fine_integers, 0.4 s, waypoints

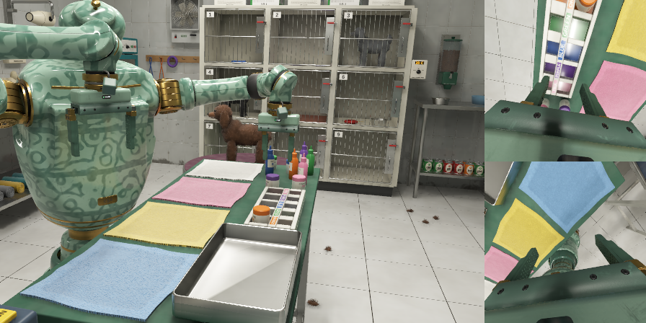R 453 -131 237, 0 0 -100, 0 -100 0, 110. L 489 364 155, 2 -1 -100, -82 -58 -1, 60. Base. Camera 1302 -501 430, -72 65 -24, 66 75 3
45320,-13129,23655,-31409,-5,33,11000,48907,36394,15530,27858,-14435,335,5951,0,0,0

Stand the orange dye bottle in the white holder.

45305,-13124,23666,-31419,-5,16,11000,41289,48722,16174,27865,-14420,218,5951,7,7,-4
